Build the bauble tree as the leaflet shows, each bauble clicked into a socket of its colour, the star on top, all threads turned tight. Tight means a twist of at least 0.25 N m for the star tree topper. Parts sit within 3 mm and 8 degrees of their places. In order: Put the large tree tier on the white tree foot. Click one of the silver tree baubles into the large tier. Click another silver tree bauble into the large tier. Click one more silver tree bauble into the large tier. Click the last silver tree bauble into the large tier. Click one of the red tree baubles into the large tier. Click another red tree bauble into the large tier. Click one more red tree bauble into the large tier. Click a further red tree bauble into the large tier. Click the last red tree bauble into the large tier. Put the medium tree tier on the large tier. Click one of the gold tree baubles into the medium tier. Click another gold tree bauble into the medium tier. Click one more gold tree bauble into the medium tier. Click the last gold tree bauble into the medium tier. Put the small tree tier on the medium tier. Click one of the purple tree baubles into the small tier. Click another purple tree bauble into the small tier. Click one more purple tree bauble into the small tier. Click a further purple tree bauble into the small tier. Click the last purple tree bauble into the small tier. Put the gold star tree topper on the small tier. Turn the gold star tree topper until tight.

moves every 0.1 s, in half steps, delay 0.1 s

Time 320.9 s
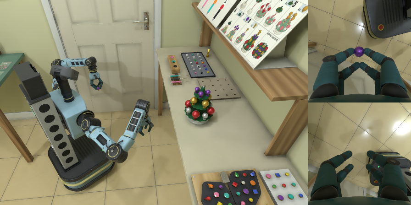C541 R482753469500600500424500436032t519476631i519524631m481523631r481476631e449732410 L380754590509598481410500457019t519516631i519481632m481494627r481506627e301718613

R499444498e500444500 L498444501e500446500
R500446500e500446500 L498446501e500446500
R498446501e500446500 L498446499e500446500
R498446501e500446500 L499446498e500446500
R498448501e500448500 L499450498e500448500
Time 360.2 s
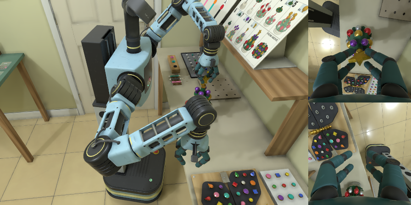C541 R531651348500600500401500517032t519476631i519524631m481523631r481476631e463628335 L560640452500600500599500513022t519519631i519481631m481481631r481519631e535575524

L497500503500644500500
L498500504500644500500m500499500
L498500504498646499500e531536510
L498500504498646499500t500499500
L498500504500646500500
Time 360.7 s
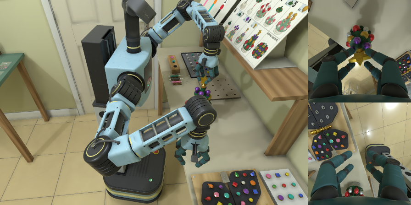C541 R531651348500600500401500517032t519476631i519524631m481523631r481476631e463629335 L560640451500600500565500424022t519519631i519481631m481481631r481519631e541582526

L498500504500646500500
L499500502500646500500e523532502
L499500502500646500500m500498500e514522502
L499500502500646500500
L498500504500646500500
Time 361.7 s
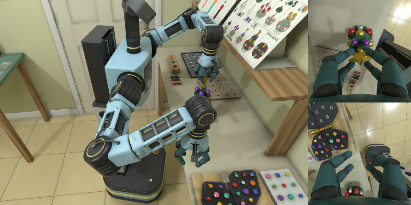C541 R531651348500600500401500517032t519476631i519524631m481523631r481476631e463629335 L560640452501600500403501476022t519519631i519481631m481481631r481519631e549594527

L497500503500648500500
L498500504500646500500m500499501
L497500503500646500500e511524494
L499500502500642500500
L499500502500622500500
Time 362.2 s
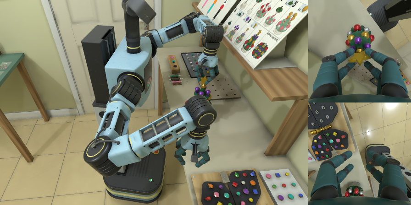C541 R531651348500600500401500517032t519476631i519524631m481523631r481476631e463629335 L560640452500600500429500570022t519519631i519481631m481480631r481519631e552600527

L499500502500596500500m500501500
L498500504500560500500t499500501
hold
hold
hold
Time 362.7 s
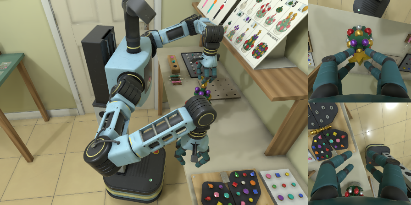C541 R531651348500600500401500517032t519476631i519524631m481523631r481476631e463629335 L560640452500600500475500597022t518519632i519481631m481480631r481519631e554603526

hold
L499500502t500501500
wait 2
L499482502500472500500
L499466502500440500500
L499466502500400500500t501500499e486464496
L497478503500372500500e485464500
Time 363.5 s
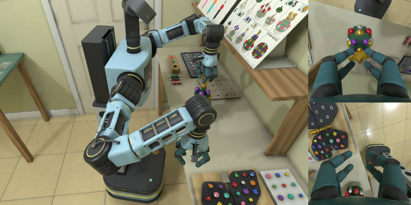C541 R531651348500600500401500517032t519476631i519524631m481523631r481476631e463629335 L560638452500600500464500593022t518519632i519481631m481481631r481519631e553602526

L497492503500354500500e484466501
L497496503500346500500e486470502
L498498504500342500500
L499498502500342500500
L498500504500342500500e481468502
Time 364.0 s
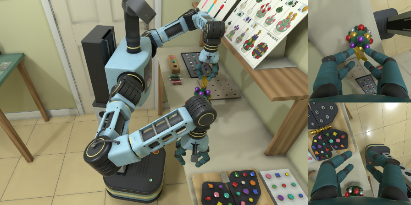C541 R531651348500600500401500517032t519476631i519524631m481523631r481476631e463629335 L560636451500600500403500523022t519519631i519481631m481481631r481519631e550595526

L499500502499342497500
L497498503501342498500
L497498503500342500500e476464500
L498498504500342500500
L499498502498342499500
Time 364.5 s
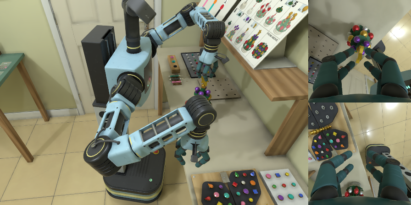C541 R531651348500600500401500517032t519476631i519524631m481523631r481476631e463629335 L560636452500600500428500431022t519519631i519481631m481481631r481519631e546588527

L499498502501342498500
L497500501500342500500e470462493
L497500503500342500500
L498498504500342500500
L498498504500342500500
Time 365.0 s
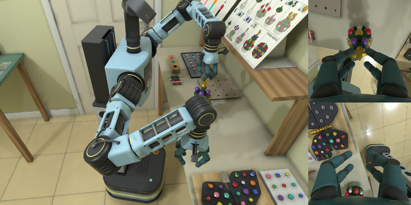C541 R531651348500600500401500517032t519476631i519524631m481523631r481476631e463629335 L560636451500600500539500408022t519519631i519481631m481481631r481519631e541581526

L499498502500342500500e461462484
L499498502500342500500
L499498502501344498500
L497498503500356500500
L498502504500376500500
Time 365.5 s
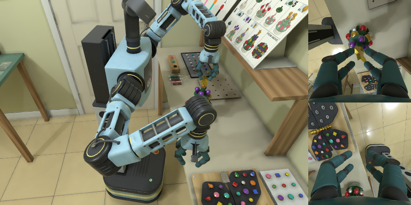C541 R531651348500600500401500517032t519476631i519524631m481523631r481476631e463629335 L560636451500600500600500493022t519519631i519481631m481481631r481519631e533574523

L498516504500424500500
L499530502500478500500
L499530502500534500500e513510500
L499520502500578500500
L498506504500612500500
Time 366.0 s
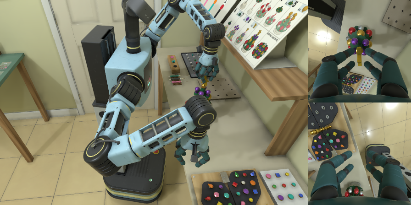C541 R531651348500600500401500517032t519476631i519524631m481523631r481476631e463629335 L560639452500600500591500542022t519519631i519481631m481481631r481519631e530571521

L497502503500636500500
L497500503498650499500
L498500504498656499500e539536516
L498500504498656499500
L498500504500656500500
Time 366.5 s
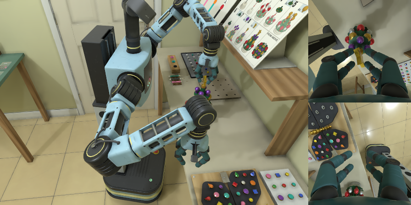C541 R531651348500600500401500517032t519476631i519524631m481523631r481476631e463629335 L560640451500600500588500452023t519519631i519480631m481481631r481520631e538578525

L499500502500656500500
L499500502500658500500i500502500e531538505
L499500502500658500500r500498499
L498500504498658499500
L498500504498656499500i500503500
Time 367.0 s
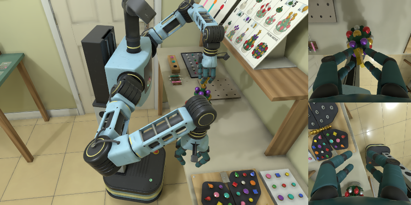C541 R531651348500600500401500517032t519476631i519524631m481523631r481476631e463628335 L560640451500600500509500400023t519519631i519480631m481481631r481520631e544585527

L498500504500656500500r500498500e521534503
L499500502500656500500r500497500
L499500502500656500500
L497500501500658500500e519532498
L499500502500658500500r500497499
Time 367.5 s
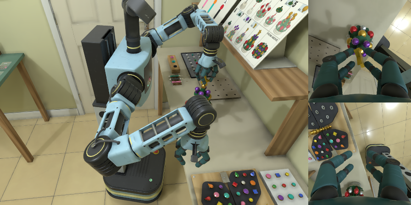C541 R531651348500600500401500517032t519476631i519524631m481523631r481476631e463629335 L560640452500600500416500446022t519519631i519481632m481481631r481520631e549592527

L498500504500658500500
L498500504500656500500i500502499
L499500502500656500500e513528495
L499500502500652500500
L497500501500632500500
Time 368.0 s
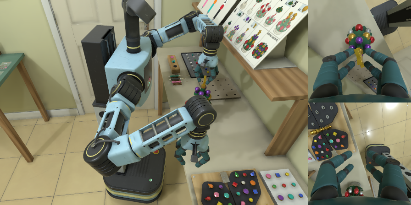C541 R531651348500600500401500517032t519476631i519524631m481523631r481476631e463628335 L560640452500600500419500559022t519519631i519481631m481481631r481519631e552599527

L498498504500604500500
L497498501500564500500
hold
hold
L498500504
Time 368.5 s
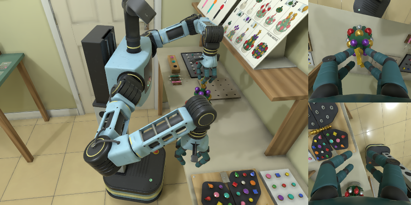C541 R531651348500600500401500517032t519476631i519524631m481523631r481476631e463628335 L560640451500600500474500597022t519519631i519481631m481481631r481519631e554602526

L498500504500502500500
Li500501500
hold
hold
L499480502500462500500
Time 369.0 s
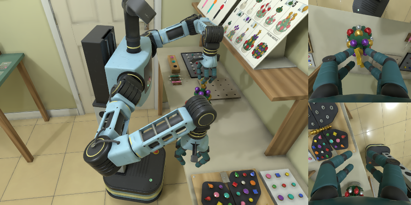C541 R531651348500600500401500517032t519476631i519524631m481523631r481476631e463628335 L560640452500600500476500597022t519519631i519481631m481481631r481519631e554603526

L498466504500422500500e486468496
L497466503500382500500e484460497
L497478503500362500500i500499500r500501501e482462501
L497492503500350500500e484468501
L499498502500344500500e484470501
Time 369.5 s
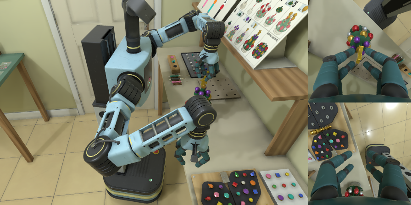C541 R531651348500600500401500517032t519476631i519524631m481523631r481476631e463629335 L560636452500600500430500572021t519519631i519482631m481481631r481517631e552597526

L499498502500342500500r500501500
L498498504500342500500
L498498504498342499500e481468502
L498498504499342497500
L498498504498342499500
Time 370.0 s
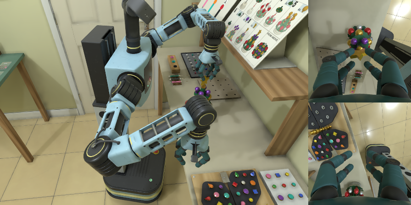C541 R531651348500600500401500517032t519476631i519524631m481523631r481476631e463629335 L560636452499600500408500461022t519519631i519481631m481481631r481519631e548592527

L497498501500342500500e477464498
L497500501500342500500
L497498501500342500500
L498498504500342500500e470462493
L498498504500342500500
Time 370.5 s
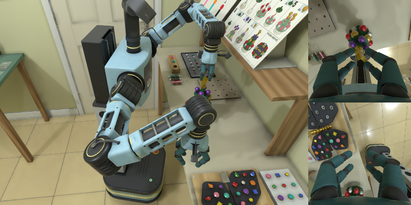C541 R531651348500600500401500517032t519476631i519524631m481523631r481476631e463629335 L560636451500600500493500400022t519519631i519481631m481481631r481519631e544584527

L498498504500342500500
L499498502500342500500e465460486
L499498502501342498500
L499500502501342498500
L497500503500342500500
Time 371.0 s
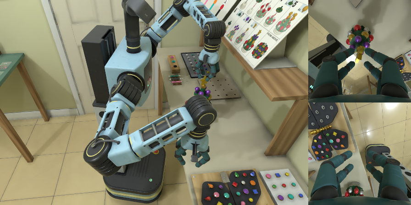C541 R531651348500600500401500517032t519476631i519524631m481523631r481476631e463628335 L560636452500600500586500448022t519519631i519481631m481481631r481519631e537577525

L497500503500344500500e455464477
L498498504500356500500
L498500504500378500500e476484485
L499514502
L499530502500478500500
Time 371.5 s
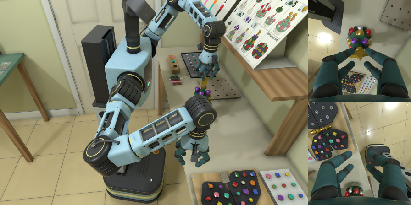C541 R531651348500600500401500517032t519476631i519524631m481523631r481476631e463628335 L560636452500600500590500544022t519519631i519481631m481481631r481519631e529570521

L498530504500532500500
L498520504500572500500
L497506503500606500500
L497502503500626500500
L498500504500638500500
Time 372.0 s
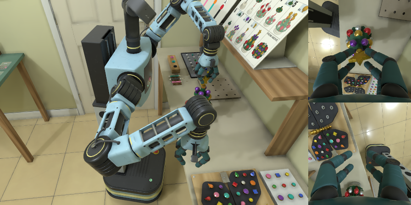C541 R531651348500600500401500517032t519476631i519524631m481523631r481476631e463629335 L560640452500600500598500522022t519519631i519481631m481481631r481519631e533573523

L498500504500644500500e537536515
L498500504500646500500t499500501m500499500
L499500502500646500500
L499500502498646499500e531536510
L499500502498646499500
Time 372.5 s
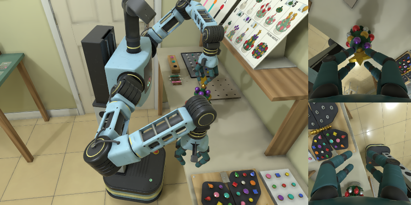C541 R531651348500600500401500517032t519476631i519524631m481523631r481476631e463629335 L560640452500600501564500423022t518519631i519481631m481481631r481519631e540580526

L498500504500646500500
L498500504500646500500
L498500504500646500500e523534502
L499500502500646500500t501500499e517524501
L498500504500646500500m500499499
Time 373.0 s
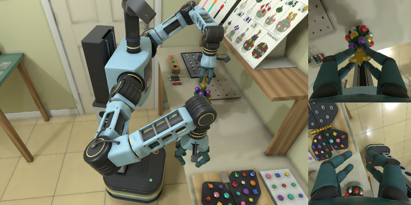C541 R531651348500600500401500517032t519476631i519524631m481523631r481476631e463629335 L560640452500600500469500405022t518519632i519481631m481481631r481519631e546588527

L498500504500646500500e514522498
L498500504500646500500
L499500502500646500500t499500500
L497500501500646500500m500499501
L497500501500646500500m500499501e516530499
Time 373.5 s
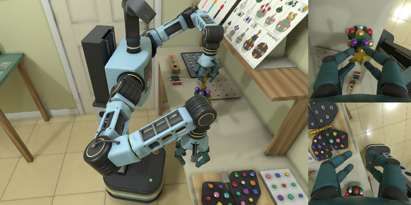C541 R531651348500600500401500517032t519476631i519524631m481523631r481476631e463629335 L560640452500600500403500476022t519519631i519481631m481481630r481519631e549593527

L498500504500646500500t500500501m500499501
L498500504502646501500t500500501
L499500502502646501500e512526492
L499500502502642501500
L499500502500622500500m500501500
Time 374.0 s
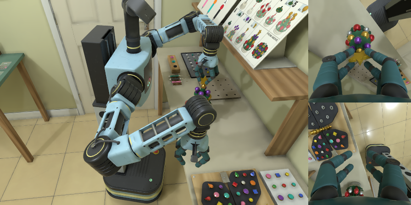C541 R531651348500600500401500517032t519476631i519524631m481523631r481476631e463629335 L560640452500600500429500570022t519519631i519481631m481480631r481519631e552599527

L498500504500596500500
L498500504500560500500
hold
hold
hold
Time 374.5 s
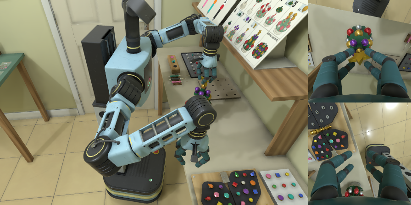C541 R531651348500600500401500517032t519476631i519524631m481523631r481476631e463629335 L560640452500600500475500597021t519519631i519481631m481481631r481519631e553602526

hold
Lt500501500
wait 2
L499484502498472499500t499502499
L499470502498438499500
L497468501498398499500e487466500
L497478503498370499500t500499500e484462501
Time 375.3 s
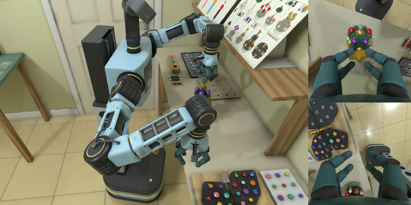C541 R531651348500600500401500517032t519476631i519524631m481523631r481476631e463629335 L560638452500600500457500590023t518520630i519481631m481481631r481519631e553601526

L497492503500354500500t501499501e483464503
L498498504500346500500e483468503
L499498502498342499500
L499498502498342499500
L497498501498342499500e481468502
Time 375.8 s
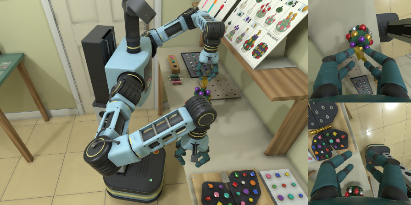C541 R531651348500600500401500517032t519476631i519524631m481523631r481476631e463629335 L560636452500600500401500511022t519519631i519481631m481481631r481519631e550594527

L497500503498342499500
L497498503500342500500
L498498504500342500500e476464496
L498498504500342500500
L499498502500342500500
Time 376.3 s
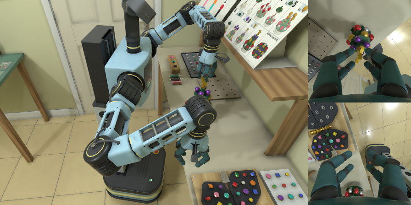C541 R531651348500600500401500517032t519476631i519524631m481523631r481476631e463629335 L560636452500600500436500423022t519519631i519481631m481481631r481519631e546588527

L497498501500342500500e470462493
L499498502501342498500
L499498502501342498500
L498498504501342498500
L498498504500342500500e463462485
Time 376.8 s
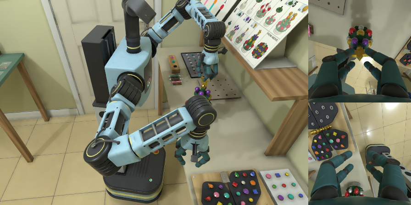C541 R531651348500600500401500517032t519476631i519524631m481523631r481476631e463629335 L560636451500600501550501413022t519519631i519481631m481481631r481519631e540580525

L498500504500342500500
L499498502500342500500
L497498501500344500500
L499498502500356500500
L498502504500378500500e475482487
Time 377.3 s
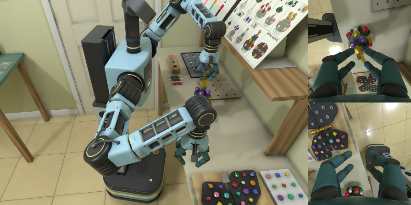C541 R531651348500600500401500517032t519476631i519524631m481523631r481476631e463629335 L560636451499600500600501505022t519519631i519481631m481481631r481519631e532573523

L498516504
L498530504500478500500
L498530504500534500500
L499520502500576500500
L497506501498612499500
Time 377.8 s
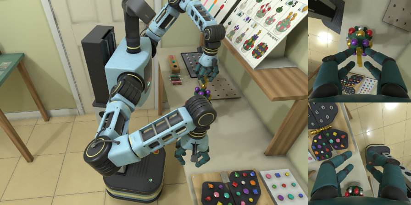C541 R531651348500600500401500517032t519476631i519524631m481523631r481476631e463629335 L560640452499600500592501539022t519519631i519481631m481481631r481519631e530571521

L497502501498636499500
L498500504498650499500
L498500504500656500500
L498500504501656498500e536538512
L499500502500656500500i500502500
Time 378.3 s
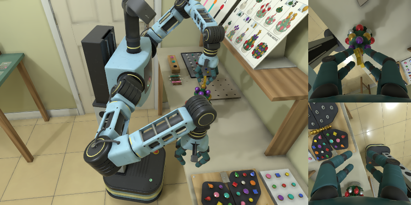C541 R531651348500600500401500517032t519476631i519524631m481523631r481476631e463629335 L560641452499600501582501443023t519519631i519480631m481481631r481520631e538579525

L498500504500656500500r500498499
L498500504500658500500i500502499e528536506
L498500504498658499500
L497500501498658499500i500502499
L497500501500658500500r500497499e519526502
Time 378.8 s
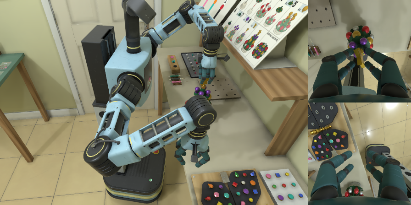C541 R531651348500600500401500517032t519476631i519524631m481523631r481476631e463629335 L560641452500600501498501400023t519519631i519480631m481481631r481520631e545586527

L499498502500658500500
L498498504500656500500i500503500e515524500
L498500504500656500500r500497500
L498500504500656500500
L498500504500658500500i500503499e516530499
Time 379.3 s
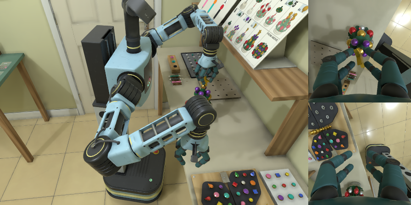C541 R531651348500600500401500517032t519476631i519524631m481523631r481476631e463629335 L560641452501600500406501465022t519519631i519481631m481481631r481520631e548592527

L499500502500658500500
L497500501500658500500
L499500502500658500500r500497499
L498500504500654500500e514528493
L498500504502632501500
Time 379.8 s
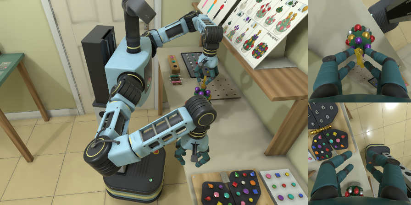C541 R531651348500600500401500517032t519476631i519524631m481523631r481476631e463629335 L560641452501600499426501568022t519519631i519482631m481481631r481519631e552598527

L497498501500602500500i500501499
L497500501500564500500
hold
Li500501500
Lr500498500
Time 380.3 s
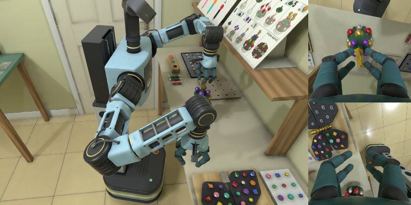C541 R531651348500600500401500517032t519476631i519524631m481523631r481476631e463629335 L560641452500600499475501597022t519519631i519481631m481481631r481518631e553602527

hold
Lr500499500
hold
Lr500499499
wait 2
L498480504502464501500
L498466504502426501500
L498464504502388501500i500500501e485464495
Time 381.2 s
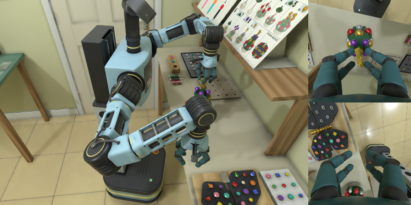C541 R531651348500600500401500517032t519476631i519524631m481523631r481476631e463629335 L560641451500600500472500596022t519519631i519482631m481481631r481519631e553602527

L498478504500370500500i500499500r500501500e484464501
L498490504500360500500e483466503
L498496504500356500500e485470504
L498498504500354500500
L499498502498354499500
